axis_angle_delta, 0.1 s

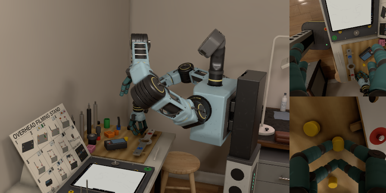R 518 -169 29, 0 0 -100, -99 14 0, 14, tips 19 -14 129, 19 16 131, -19 4 126, -19 -4 126. L 312 235 393, 0 0 -100, 100 0 0, 112, tips 19 66 131, 19 -66 131, -19 -66 131, -19 66 131. Base. Camera -345 1484 820, 43 -86 -29, -89 -46 4

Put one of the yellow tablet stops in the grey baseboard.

right position: -1.1 1.2 1.8; rotation: 0.00 0.02 1.00 3.3; gripper: 0.0; thumb: 0.0 3.4 -2.3; index: 0.0 -5.1 -5.1; middle: 0.0 -3.8 -3.9; ring: 0.0 3.8 -3.9
left position: 0.0 0.0 0.0
